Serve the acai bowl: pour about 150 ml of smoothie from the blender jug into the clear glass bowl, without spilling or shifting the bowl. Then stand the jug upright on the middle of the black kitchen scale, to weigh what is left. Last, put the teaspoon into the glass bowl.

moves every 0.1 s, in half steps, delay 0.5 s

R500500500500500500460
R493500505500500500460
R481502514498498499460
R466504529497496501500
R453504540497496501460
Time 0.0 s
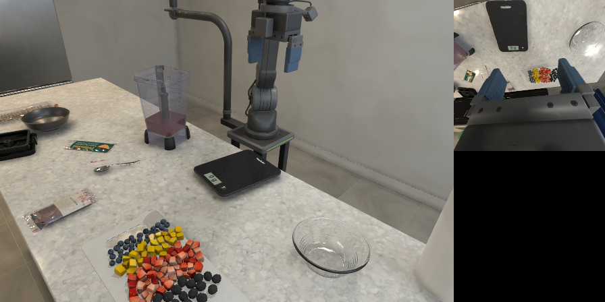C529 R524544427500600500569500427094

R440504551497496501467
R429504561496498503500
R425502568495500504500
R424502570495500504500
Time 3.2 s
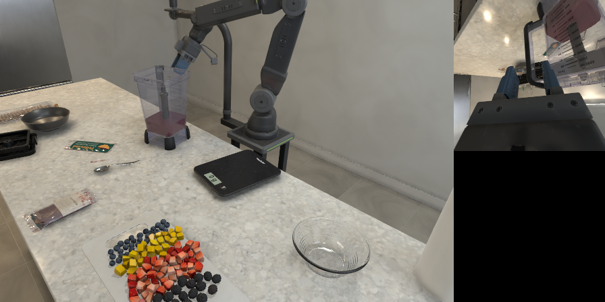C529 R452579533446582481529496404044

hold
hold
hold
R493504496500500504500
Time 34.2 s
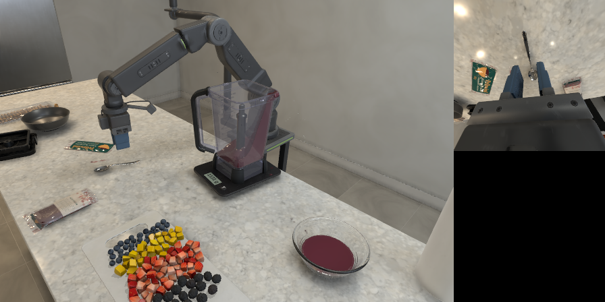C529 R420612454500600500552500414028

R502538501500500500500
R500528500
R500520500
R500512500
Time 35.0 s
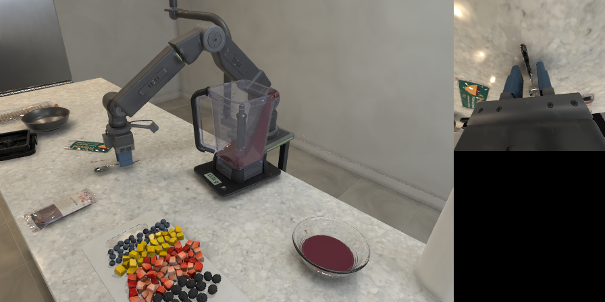C529 R420628455500600500551500414028

hold
hold
hold
hold
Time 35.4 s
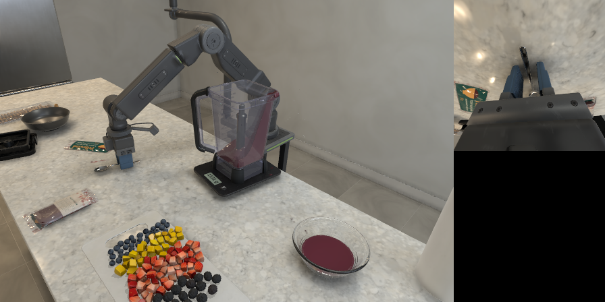C529 R420629455500600500551500414028

hold
hold
hold
hold
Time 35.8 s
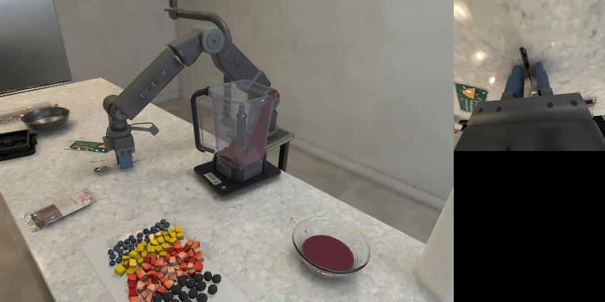C529 R420629455500600500551500414020

R500488500
R501476498
R507464492500502500500
R516460484499504497500
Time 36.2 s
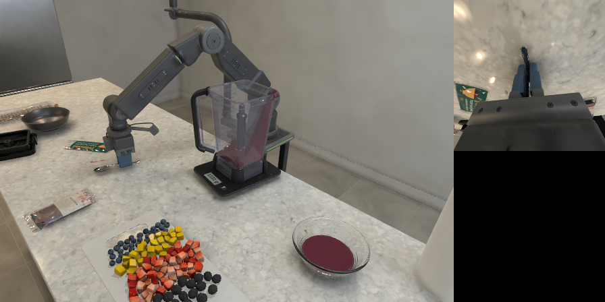C529 R420629455500600500551500414007

R529464468497508496500
R545472452498512495500
R563482437499516493500
R574488429499520490500
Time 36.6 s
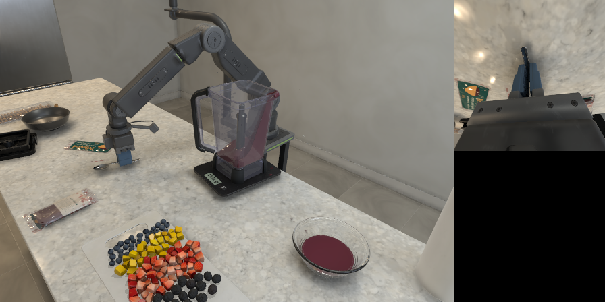C529 R420627455500600500551500414007

R579490427499522490500
R581488428498522492500
R583486429498522492500
R585486433499524490500
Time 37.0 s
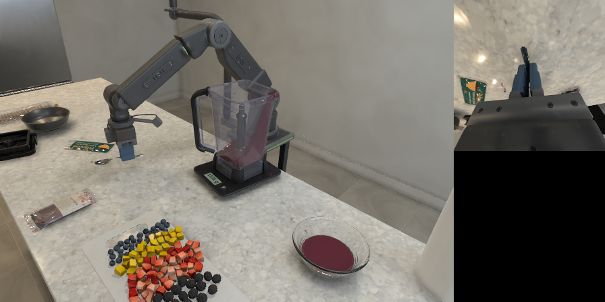C529 R426619448502600499546498411007

R587484434499526490500
R586482436499526490500
R586480436500526491500
R587478438500526491500
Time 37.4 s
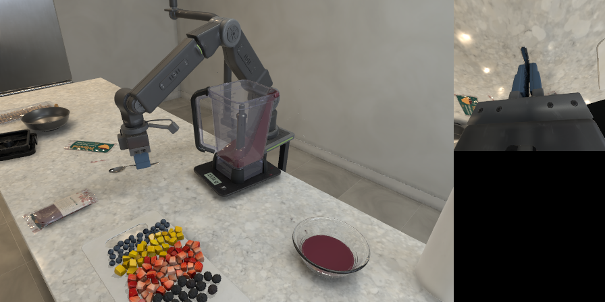C529 R443617432508600497531495405007

R589478439498528492500
R589476439496530491500
R589476439497530489500
R588476441499530490500
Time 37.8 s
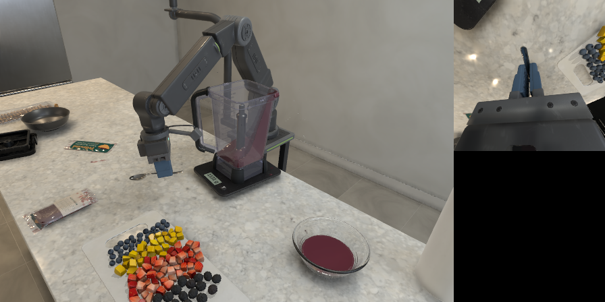C529 R461613417514599494513493401007

R589476442499530490500
R589476442496530491500
R589476439495532488500
R589476439495532488500
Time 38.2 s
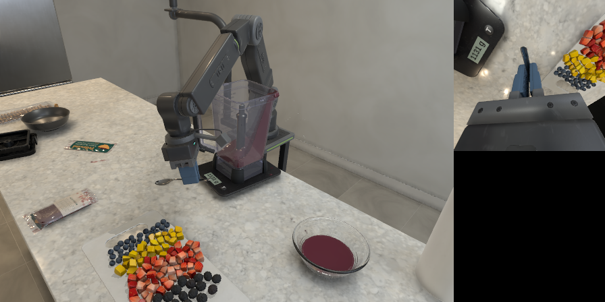C529 R480608404519598490491492401007

R589478439493530487500
R589482439493530487500
R589484439494532485500
R591486439493530484500
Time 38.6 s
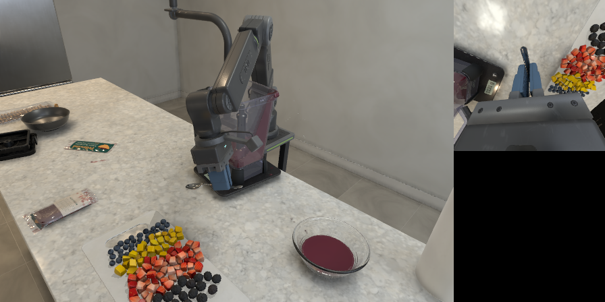C529 R499603391523596484469491405007

R591490439493530484500
R591492439493528484500
R590496440491528483500
R589502442491526483500
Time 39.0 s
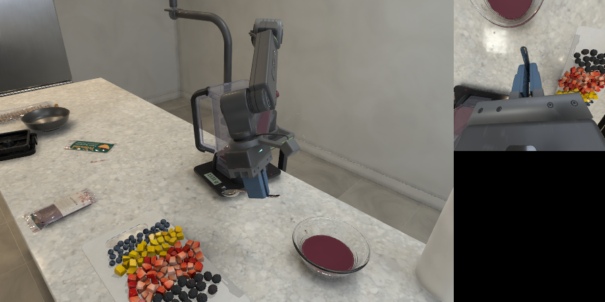C529 R519599377527593474447492415007

R581512449491522483500
R570522457493518484500
R550532468494514490500
R531542481497508494500
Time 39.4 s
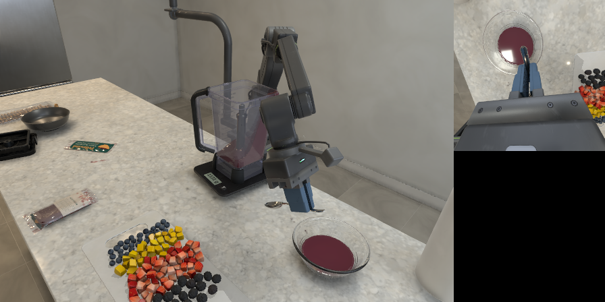C529 R538596364530588463429495430007

R514548492497504496500
R503548499
R499540502
R497534501
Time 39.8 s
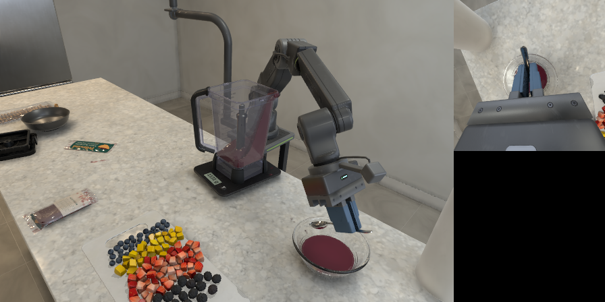C529 R556598352533582453418500443007

R500524500
R500514500
hold
R500502500
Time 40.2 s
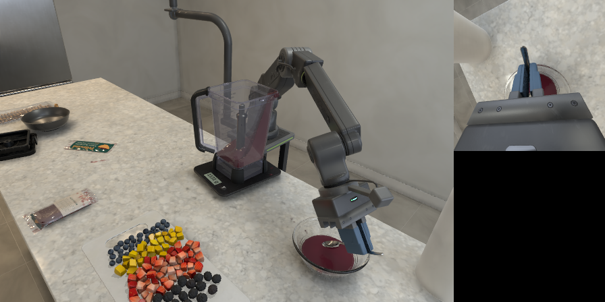C529 R560608350534580450416502447007

hold
hold
hold
hold
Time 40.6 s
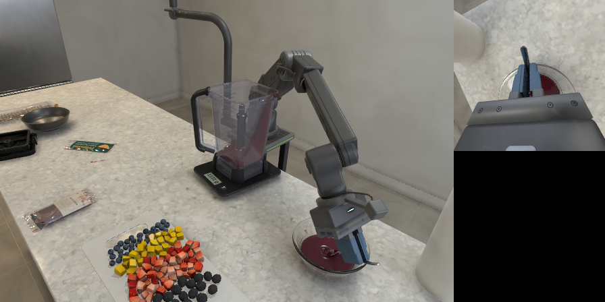C529 R560613350533580450416502446007

R500500500500500500523
hold
hold
hold
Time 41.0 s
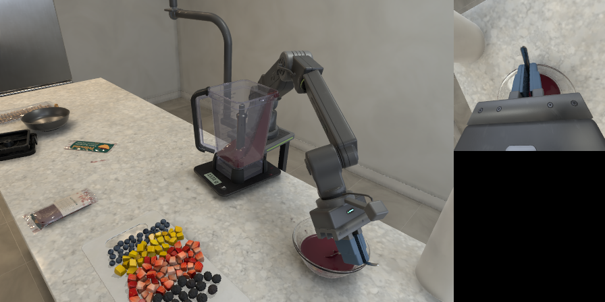C529 R560614350533580450416502446007

hold
hold
hold
hold
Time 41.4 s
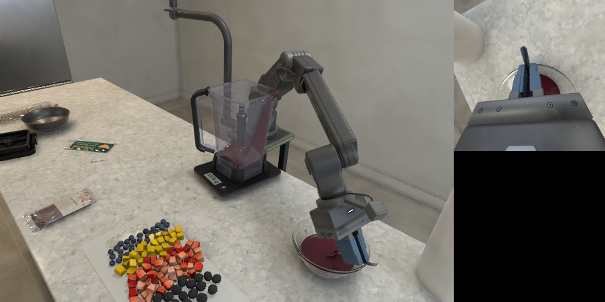C529 R560614350533580450416502446007

R500498500
R499492502
R497482505
R496470507
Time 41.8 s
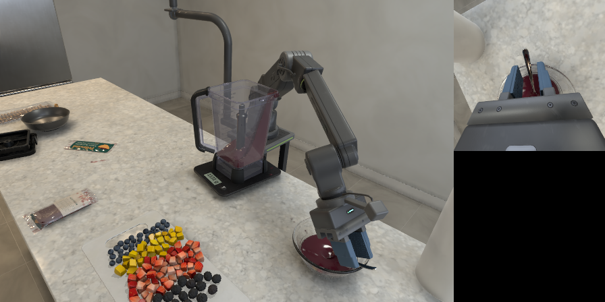C529 R560614350533580450416502446030

R493460508
R493450508
R493442508
R496432507
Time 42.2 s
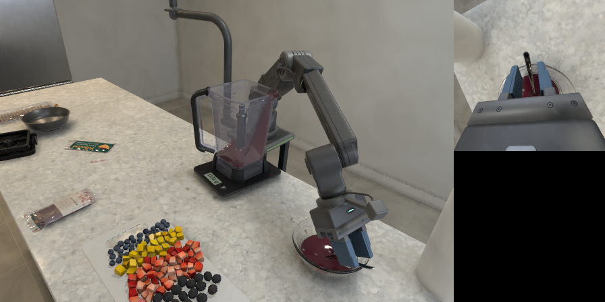C529 R560613350533580450416502446030

R496426507
R497424505
R495428504
R498444503
